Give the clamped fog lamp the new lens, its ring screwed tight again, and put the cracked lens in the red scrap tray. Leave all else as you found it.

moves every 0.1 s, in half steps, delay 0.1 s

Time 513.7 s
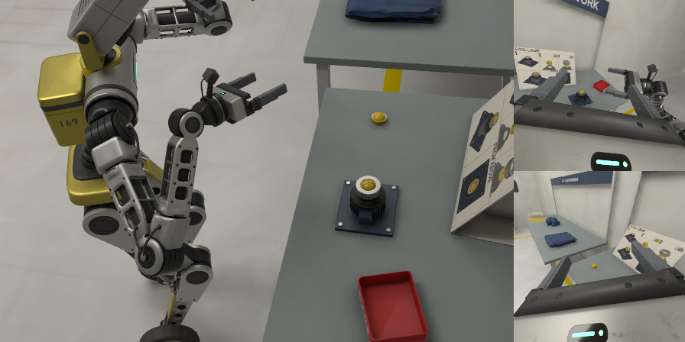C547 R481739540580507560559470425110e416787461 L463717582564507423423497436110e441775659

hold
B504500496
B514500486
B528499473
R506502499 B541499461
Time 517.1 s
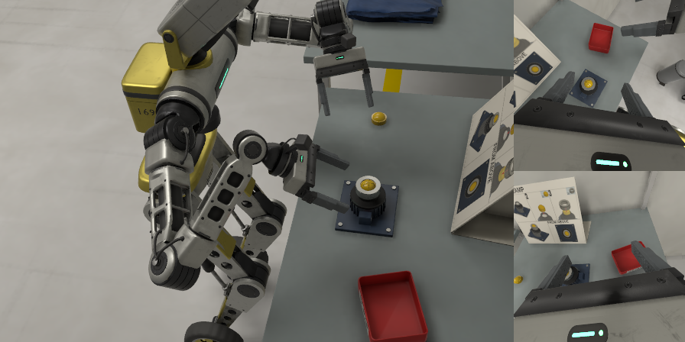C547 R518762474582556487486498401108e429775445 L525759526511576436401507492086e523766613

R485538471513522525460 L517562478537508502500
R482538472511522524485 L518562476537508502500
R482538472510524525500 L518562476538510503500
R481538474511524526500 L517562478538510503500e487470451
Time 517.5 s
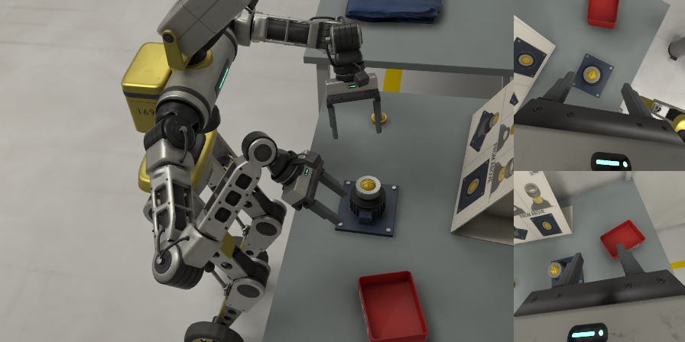C547 R515769469569570481472502404062e430774445 L528771521506590456400506500086e523763606

R477538476511522526500e502488497 L516562479537508502500e483466449
R472536477510522525500e494480494 L515562484538508501500e480468446
R470536476511522524500e492478495 L512562489537510502500e478470445
R469536478511522524500e487478494 L507560497532508502500e480472454
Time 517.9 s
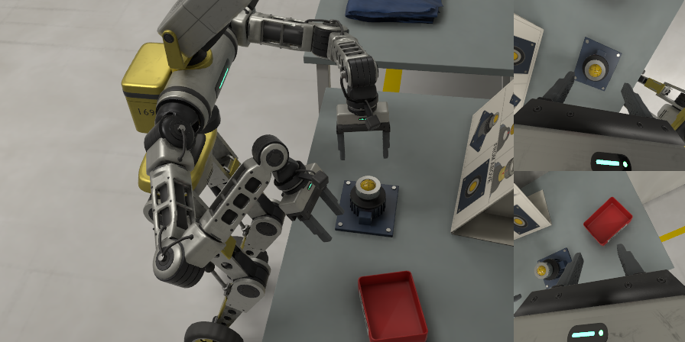C547 R509778463548585477453502412062e431771444 L532786517501599487400502510086e517754591

R470534480511522524500e489480495 L502554504528506501500e479486463
R476526485509518520500e495484497 L500540504516504501500
R483518489506510513500e494490498 L500524500
R491508496503504507500e494494498 L502512501
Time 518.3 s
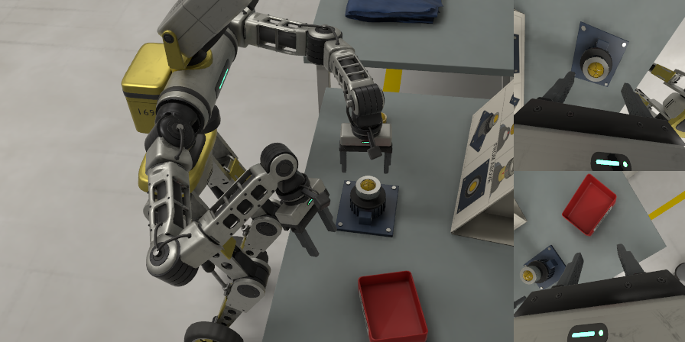C547 R504784459532592477442500418062e429767443 L532795518499600500401499513086e515754586

hold
hold
hold
hold
L504518498
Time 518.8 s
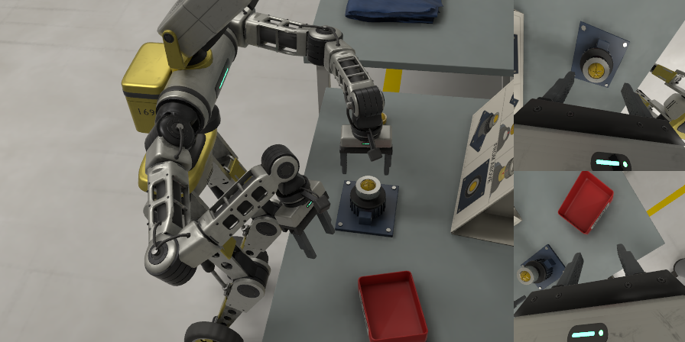C547 R503784459531592477442500419062e428767443 L532796518500600500401500513086e515754587

L507538497500500500486
L507548497
L507548497
L506544499
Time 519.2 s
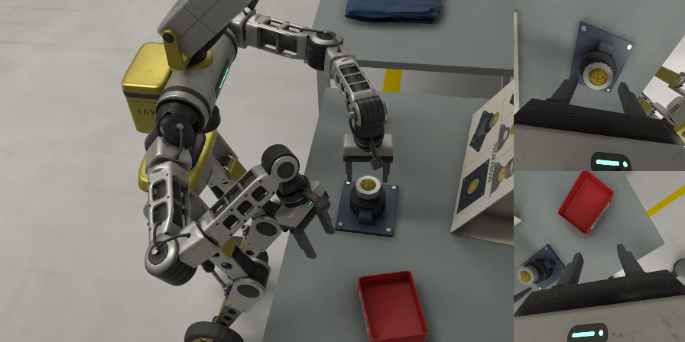C547 R503784459531592477442500419062e429767443 L534805517500600500401500513072e515758586

L503538499
L502532501
L500522500
L500510500
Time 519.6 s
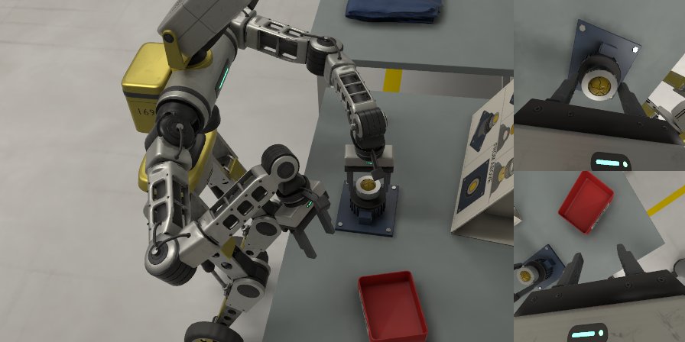C547 R503784459531592477442500419062e429767443 L534811517500600500401500513072e514761586

hold
L500500500500500500476
hold
hold
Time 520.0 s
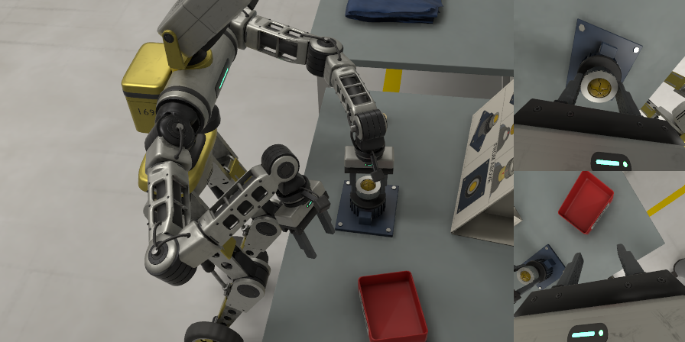C547 R503784459531592477442500419062e429767443 L534812517500600500401500513058e514762586

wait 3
L500500500500456500500
L500500500500410500500
L500500500500392500500
L500500500500390500500
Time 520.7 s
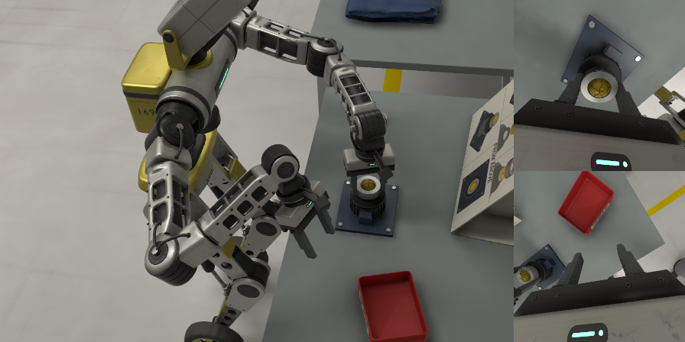C547 R503784459531592477442500419062e429767443 L534812517500600500402500481057e514762586

L500500500500390500500
L500500500500392500500
L500500500500392500500
L500500500500392500500
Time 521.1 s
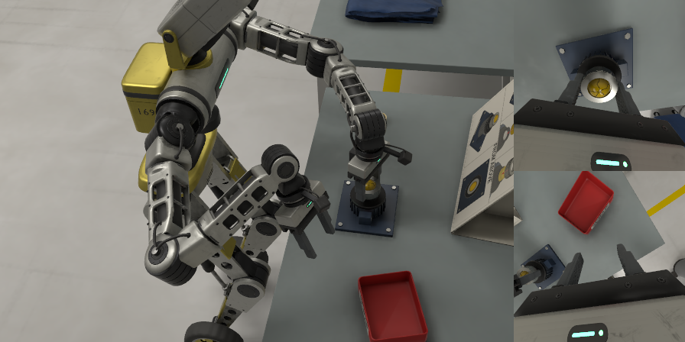C547 R503784459531592477442500419062e429767443 L534812517500600500446500416057e514763586

L500500500500392500500e497512498
L500500500500392500500
L500500500500392500500
L500500500500392500500
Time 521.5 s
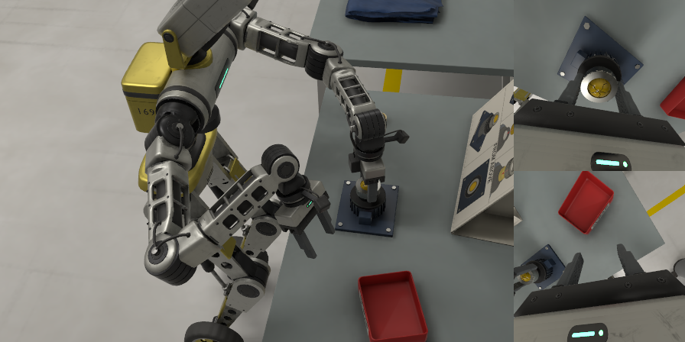C547 R503784459531592477442500419062e428767443 L534812517500600500524500403057e514765586

L500500500500392500500
L500500500500392500500
L500500500500390500500
L500500500500398500510
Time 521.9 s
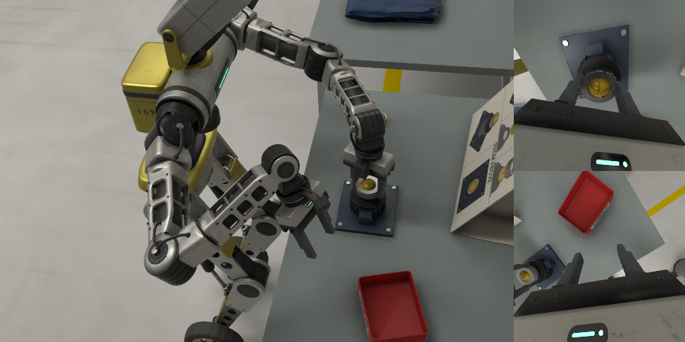C547 R503784459531592477442500419062e428767443 L534812517500600500587500450057e513766586

L500500500500436500500
hold
hold
L500500500500508500500
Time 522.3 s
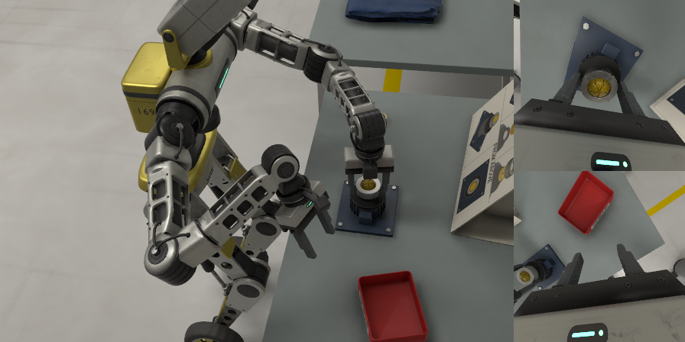C547 R503784459531592477442500419062e428767443 L534812517500600500600500497067e513767585

L500500500500544500500
L500500500500582500500
L500500500500600500500
L500500500500602500500
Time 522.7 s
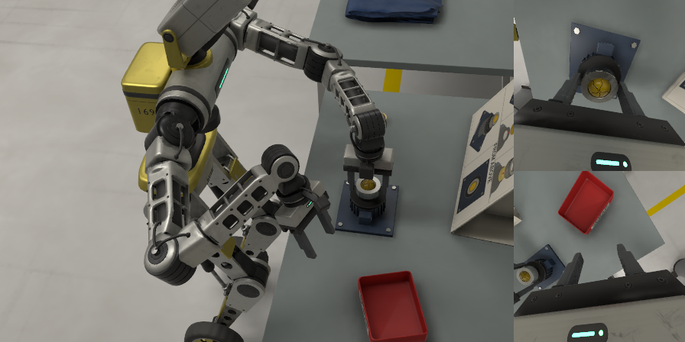C547 R503784459531592477442500419062e428767443 L534812517500600500594500466067e513766586

L500500500500604500500
L500500500500604500500e501500498
L500500500500604500500
L500500500500604500500
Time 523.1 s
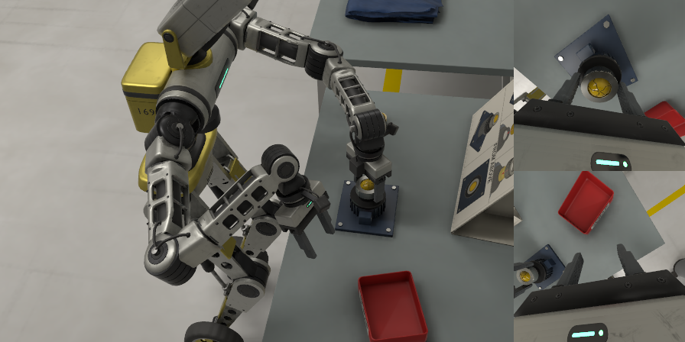C547 R503785459531592477442500419062e429767443 L534812517500600500535500406067e514765586

L500498500500602500500
L500500500500602500500
L501500498500604500500
L500500500500604500500
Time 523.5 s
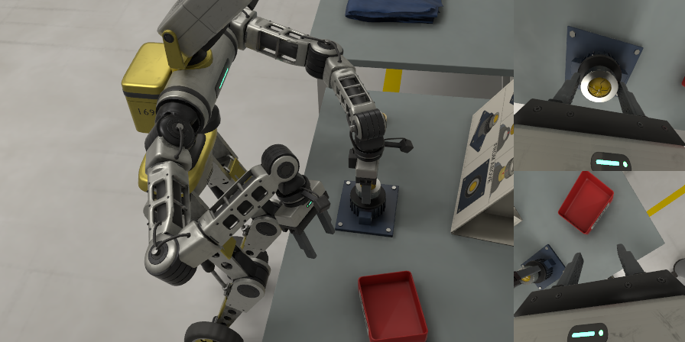C547 R503784459531592477442500419062e429767443 L534812517500600500469500405067e514764586

L500500500500604500500
L500500500500604500500
L500500500500604500500
L500500500500604500500
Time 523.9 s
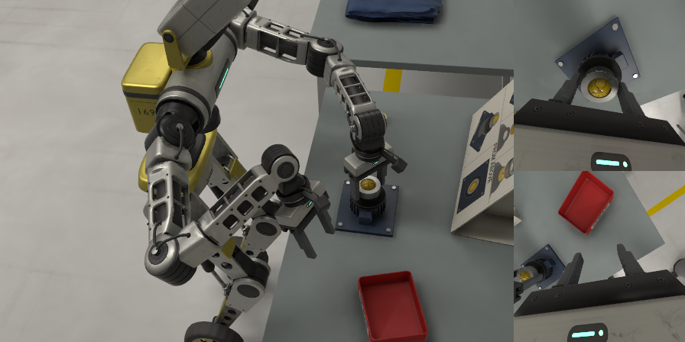C547 R503784459531592477442500419062e429767443 L534812517500600500411500455067e514762586

L500500500500602500500
L500500500500602500500
L500500500500604500500
L500500500500604500500
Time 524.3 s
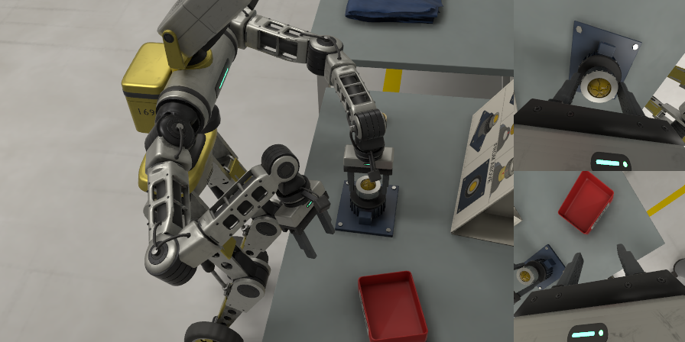C547 R503784459531592477442500419062e429767443 L534812517500600500408500539067e515761587

L500500500502604501500
L500500500502604501500
L500498500500604500500
L500500500500602500500e500502500
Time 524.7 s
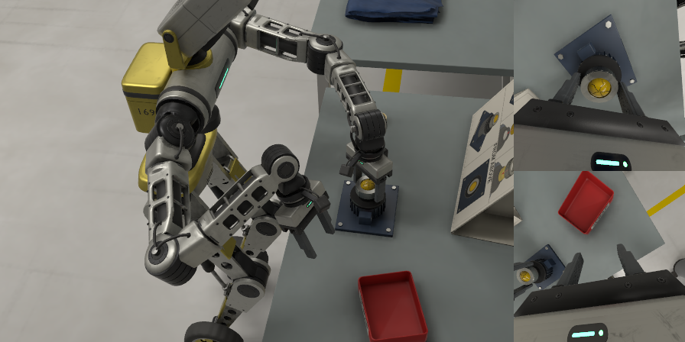C547 R503784459531592477442500419062e429767443 L534812517500600500462500592067e515760586

L500500500500602500500
L498500499500596500500
L500500500500562500500
hold
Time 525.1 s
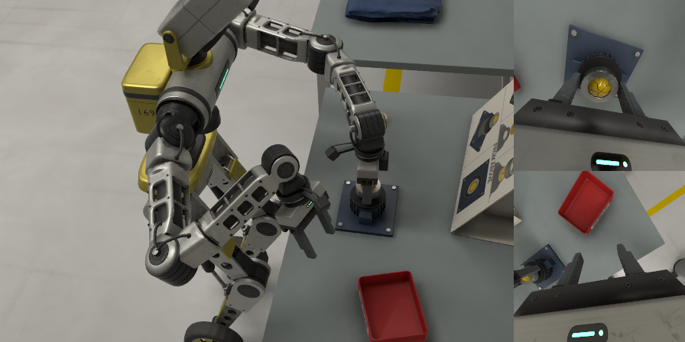C547 R503784459531592477442500419062e429767443 L534812517500600500526500597067e515760587

hold
L500500500500500500480
hold
hold
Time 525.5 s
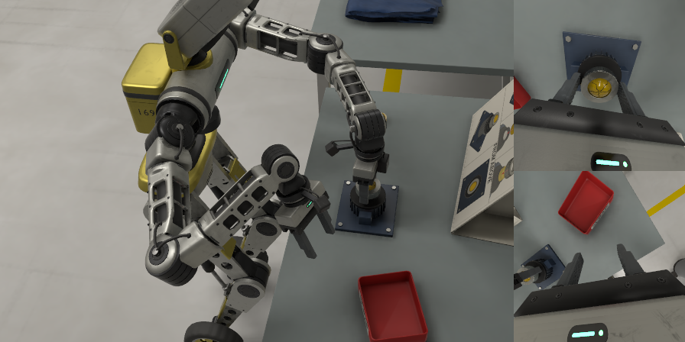C547 R503784459531592477442500419062e429767443 L534812517500600500535500594063e515760587

hold
L500500500500492500500
L500500500500456500500
L500500500500418500500
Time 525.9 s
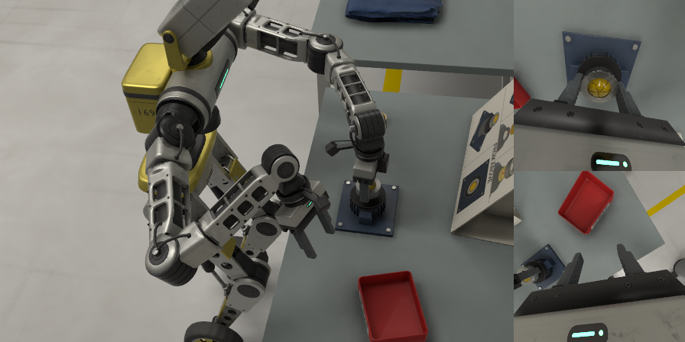C547 R503784459531592477442500419062e429767443 L534812517500600500530500596058e515760586

L500500500500400500500
L500500500500398500500
L500500500500396500500
L500500500500396500500e498510499
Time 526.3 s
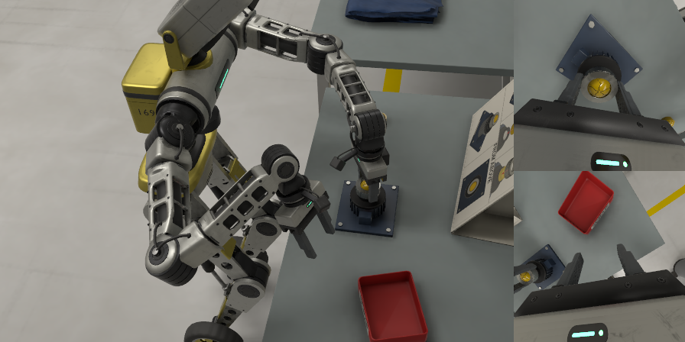C547 R503784459531592477442500419062e429767443 L534812517500600500458500591058e515760586

L500500500500396500500
L500500500500396500500
L500500500500396500500
L500500500500396500500
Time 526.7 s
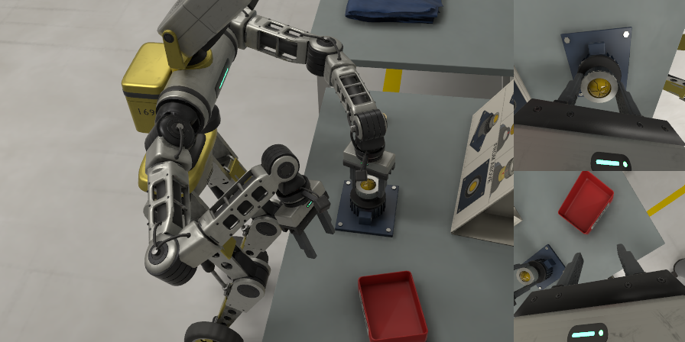C547 R503785459531592477442500419062e429767443 L534812517500600500406500535058e514762586

L500500500500396500500
L500500500500396500500
L500500500500398500500
L500500500500398500500
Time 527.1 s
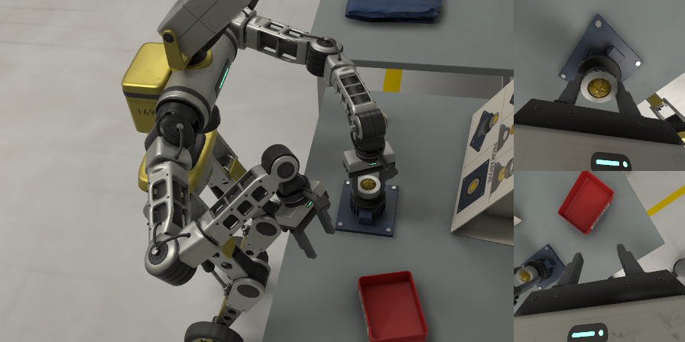C547 R503784459531592477442500419062e429767443 L534812517499600500405500468058e514762586

L500500500500396500500
L500500500500396500500
L500500500500396500500e498512499
L500500500500396500500
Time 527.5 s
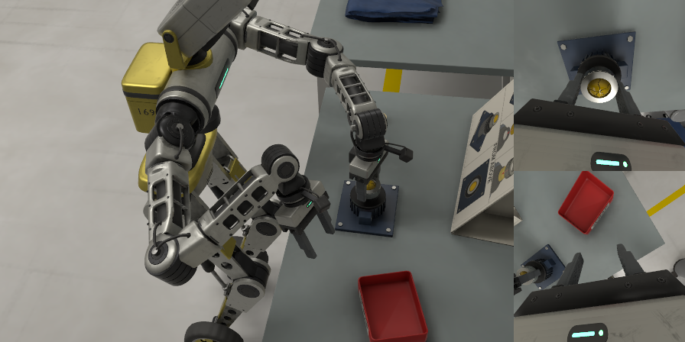C547 R503784459531592477442500419062e429767443 L534812517500600500463499407058e514764586

L500500500500396500500
L500500500500396500500
L500500500500396500500
L500500500500396500500
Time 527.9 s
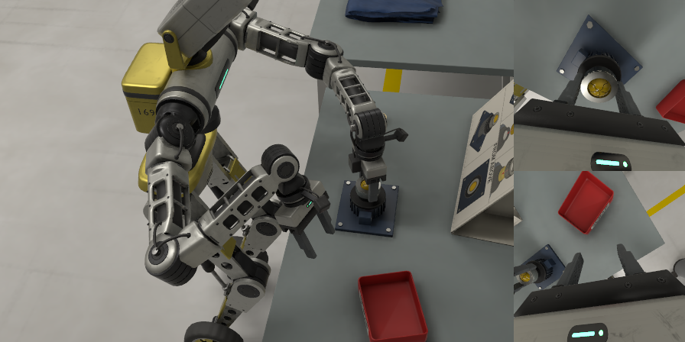C547 R503784459531592477442500419062e429767443 L534812517500600499530500404058e514765586

L500500500500398500500
L500500500500398500500
L500500500500396500500
L500500500500402500500
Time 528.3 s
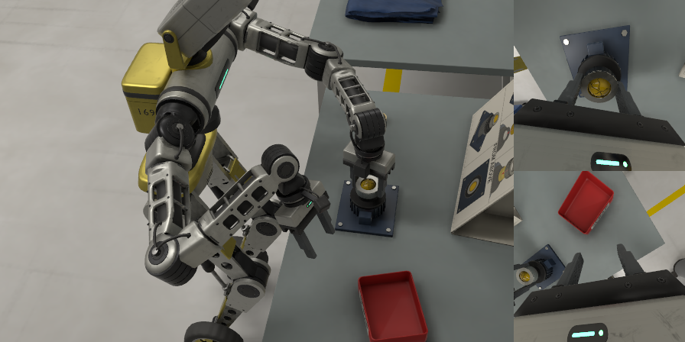C547 R503784459531592477442500419062e429767443 L534812517500600500588500452058e514766586

L500500500500438500500
hold
hold
hold
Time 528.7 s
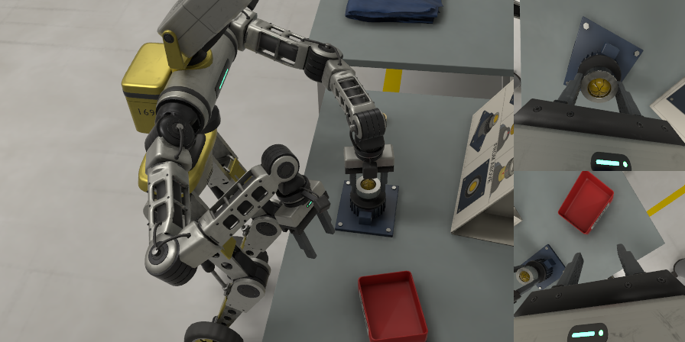C547 R503784459531592477442500419062e429767443 L534812517500600500600500497058e514766586

L500500500500500500510
L500500500500500500509
hold
hold
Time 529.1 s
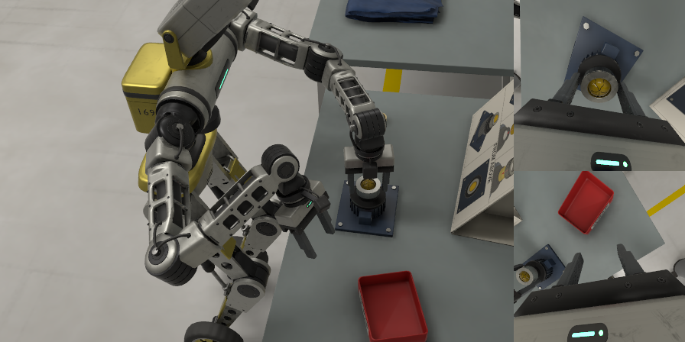C547 R503784459531592477442500419062e429767443 L534812517500600500600500497067e514766586

L500500500500524500500
L500500500500564500500
L500498500500592500500e500498496
L500500500500602500500
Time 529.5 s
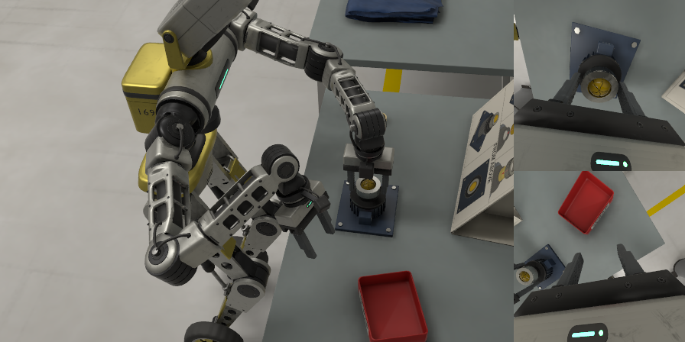C547 R503784459531592477442500419062e429767443 L534811517500600500594500466067e514766586

L500502500500604500500
L502500501500604500500
L500500500500604500500
L501500498500604500500
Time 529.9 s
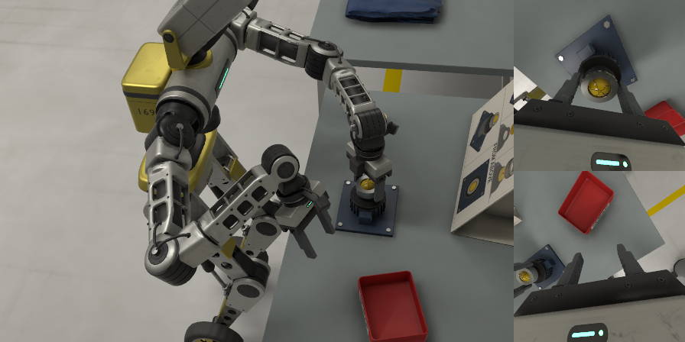C547 R503784459531592477442500419062e429767443 L534811517500600500544500410067e514765586

L500500500500604500500
L500498500500604500500
L500500500500604500500
L500500500500602500500
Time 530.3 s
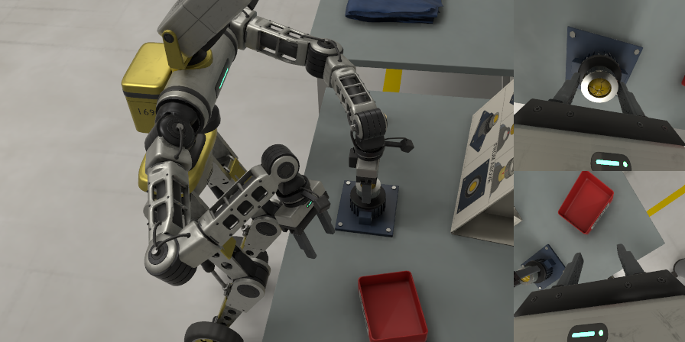C547 R503784459531592477442500419062e429767443 L534811517500600500468500405067e514763586

L500500500500602500500
L500500500498604499500
L500500500500604500500
L500500500500604500500
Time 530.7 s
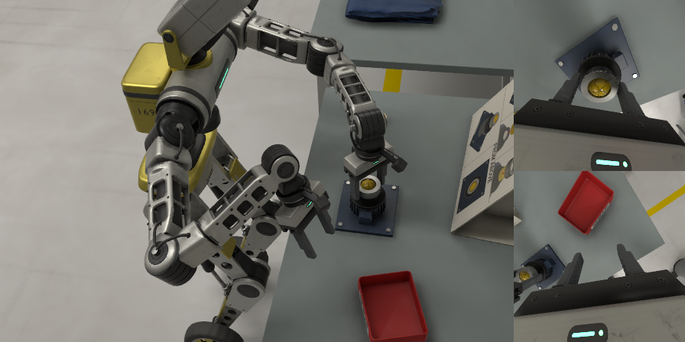C547 R503784459531592477442500419062e429767443 L534811517500600500407500463067e515762586

L498500499500604500500
L500500500500604500500
L500500500500604500500
L500500500500602500500e500502500
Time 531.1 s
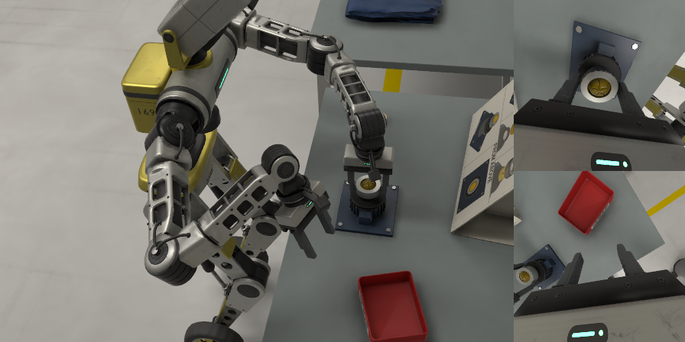C547 R503784459531592477442500419062e429767443 L534811517500600500405500530067e515761586

L500500500500602500500
L500500500500604500500
L500500500500604500500
L500500500502604501500
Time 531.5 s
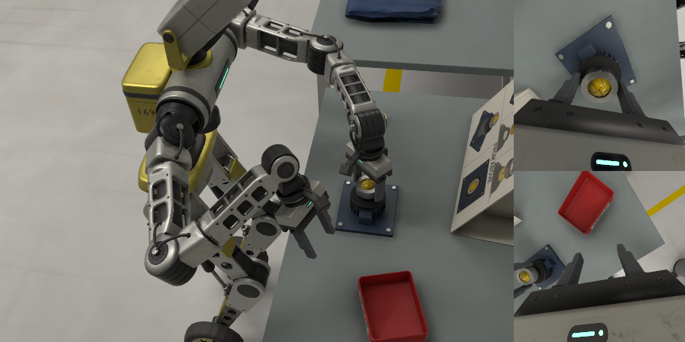C547 R503784459531592477442500419062e429767443 L534812517500600500461500592067e515760587

L500500500502604501500
L500500500500604500500
L500500500500580500500
L500500500500538500500
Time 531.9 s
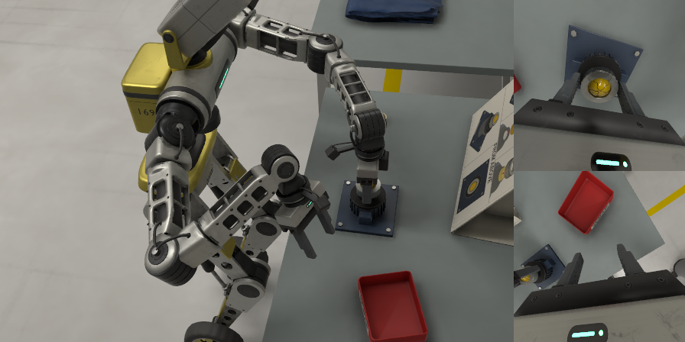C547 R503784459531592477442500419062e429767443 L534812517500600500526500596067e515760586

L500500500500510500500
hold
L500500500500500500481
hold
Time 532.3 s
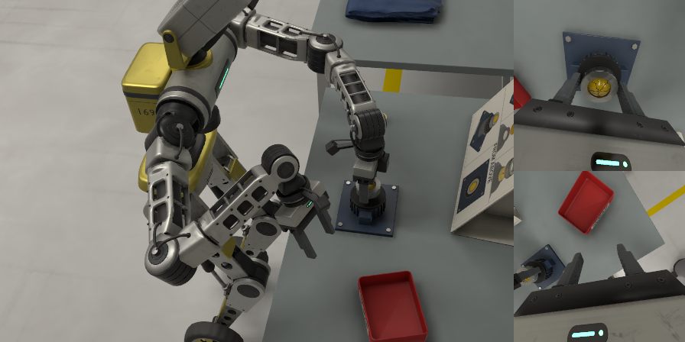C547 R503784459531592477442500419062e429767443 L534811517500600500536500593067e515759586

hold
hold
L500500500500476500500
L500500500500434500500
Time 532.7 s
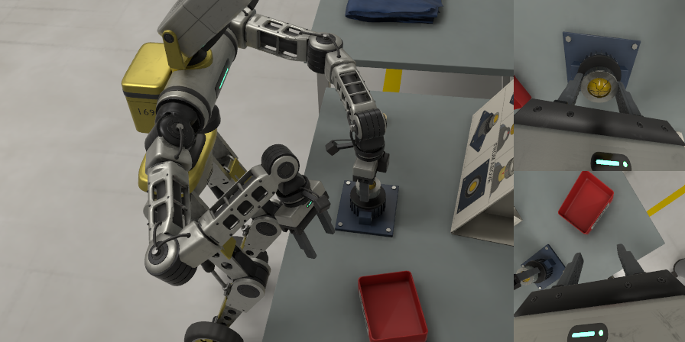C547 R503784459531592477442500419062e429767443 L534811517500600500534500594058e515759586

L500500500500406500500
L500500500500398500500
L500500500500396500500e498512499
L500500500500396500500
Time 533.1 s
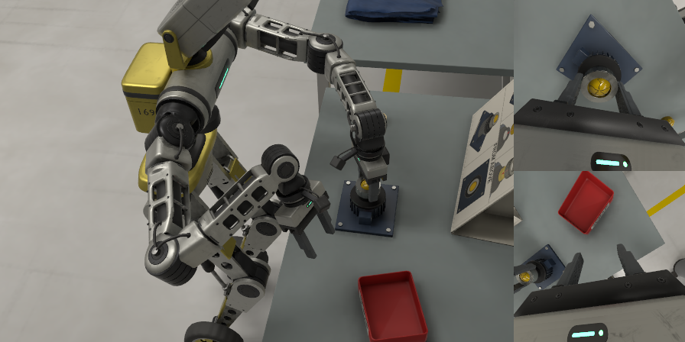C547 R503784459531592477442500419062e429767443 L534811517500600500467500594058e515760586

L500500500500396500500
L500500500500396500500
L500500500500396500500
L500500500500398500500
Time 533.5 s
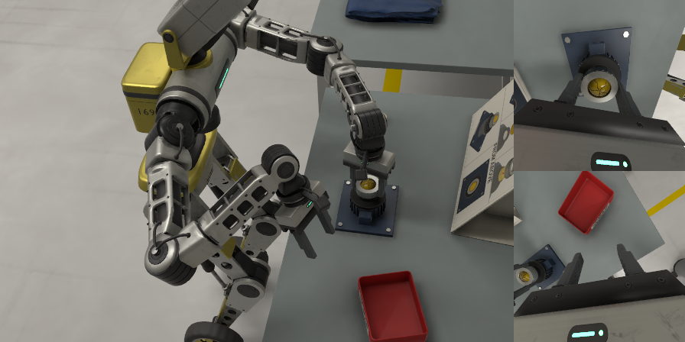C547 R503784459531592477442500419062e429767443 L534811517500600500406500535058e514761586

L500500500500398500500
L500500500500396500500
L500500500500396500500
L500500500500396500500
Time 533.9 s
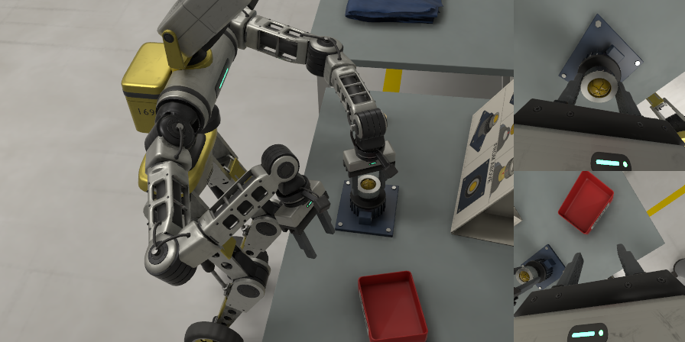C547 R503784459531592477442500419062e429767443 L534811517500600500405500469058e514762586

L500500500500396500500
L500500500500396500500
L500500500500396500500
L500500500500396500500
